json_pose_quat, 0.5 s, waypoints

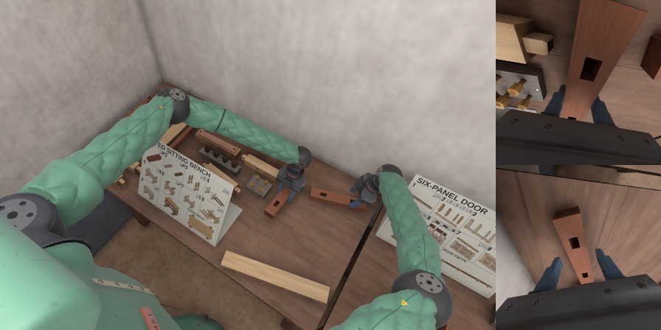R 940 -101 69, -17 30 -94, -87 -49 0, 64. L 770 110 35, -34 -4 -94, 12 -99 0, 44. Base. Camera 234 -222 1193, 38 40 -83, 71 -70 -1
{"right": {"position": [0.940, -0.101, 0.069], "rotation": [0.089, -0.850, 0.497, 0.150], "gripper": 0.064}, "left": {"position": [0.770, 0.110, 0.035], "rotation": [0.010, 0.983, 0.057, -0.175], "gripper": 0.044}, "base": [0.000, 0.000, 0.000]}

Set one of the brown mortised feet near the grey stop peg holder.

{"right": {"position": [0.937, -0.092, 0.030]}, "left": {"position": [0.770, 0.110, 0.022], "rotation": [0.009, 0.984, 0.057, -0.171], "gripper": 0.034}}
